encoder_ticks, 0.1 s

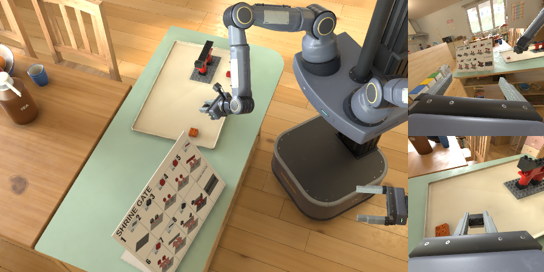R joints 4 67 26 92 74 -88 141, 563 -211 790, 37 -71 -60, -89 -46 0, 31. L joints 70 25 1 95 65 89 22, 385 480 985, 78 -61 -16, -62 -71 -33, 110. Torso joints 458. Base. Camera 979 804 2220, -20 -52 -83, -89 46 -7
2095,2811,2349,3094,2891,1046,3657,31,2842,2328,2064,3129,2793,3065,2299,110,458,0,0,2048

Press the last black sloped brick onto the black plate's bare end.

2106,2715,2378,3138,2908,1058,3583,0,2841,2328,2064,3129,2793,3065,2298,110,458,0,0,2048
